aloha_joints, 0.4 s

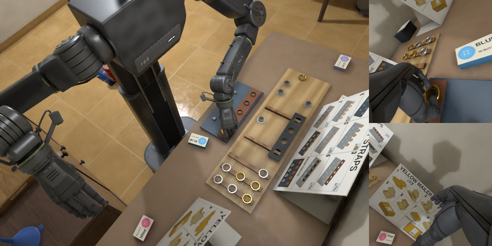R joints -66 67 95 135 88 -81 22, 329 -411 1195, 0 0 -100, 100 0 0, 81, tips 13 -10 103, 18 89 104, 3 90 105, -11 90 102, -24 88 86. L joints 27 41 -83 115 4 -51 49, 329 47 802, 0 0 -100, -76 65 0, 9, tips 15 -24 90, 15 -55 90, 6 -37 62, -8 -34 55, -18 -32 49. Torso joints 819. Base. Camera 653 -322 1690, -46 28 -84, 72 67 -17
[0.471, 0.722, -1.454, 2.014, 0.075, -0.889, 0.861, 0.11, 0.015, -0.024, 0.090, 0.015, -0.055, 0.090, 0.006, -0.037, 0.062, -0.008, -0.034, 0.055, -0.018, -0.032, 0.049, -1.160, 1.162, 1.652, 2.357, 1.542, -1.410, 0.384, 1.00, 0.013, -0.010, 0.103, 0.018, 0.089, 0.104, 0.003, 0.090, 0.105, -0.011, 0.090, 0.102, -0.024, 0.088, 0.086, 0.819, 0.000, 0.000, 0.000]

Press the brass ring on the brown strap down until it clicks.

[0.460, 0.710, -1.456, 1.979, 0.063, -0.867, 0.862, 0.17, 0.014, -0.022, 0.091, 0.014, -0.058, 0.092, 0.006, -0.037, 0.062, -0.008, -0.034, 0.055, -0.018, -0.032, 0.050, -1.161, 1.166, 1.652, 2.353, 1.542, -1.411, 0.384, 1.00, 0.013, -0.010, 0.103, 0.018, 0.089, 0.104, 0.003, 0.090, 0.105, -0.011, 0.090, 0.102, -0.024, 0.088, 0.086, 0.819, 0.000, 0.000, 0.000]
